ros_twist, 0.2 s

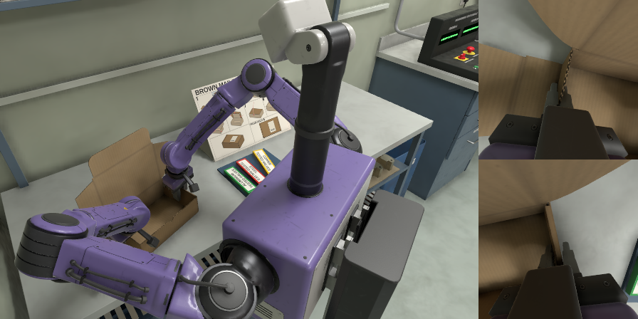R 537 -124 42, 19 -13 -97, -6 -99 12, 20. L 566 116 20, 50 -1 -87, 0 -100 2, 7. Base. Camera -124 469 856, 45 -65 -61, -83 -56 -1

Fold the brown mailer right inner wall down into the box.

right_twist: {linear: {x: 0.017, y: 0.001, z: -0.012}, angular: {x: 0.11, y: -0.57, z: 0.06}}
right_gripper: {position: 0.017}
left_twist: {linear: {x: 0.000, y: 0.000, z: 0.000}, angular: {x: 0.00, y: 0.00, z: 0.00}}
left_gripper: {position: 0.000}
cmd_vel: {linear: {x: 0.000, y: 0.000}, angular: {z: 0.00}}
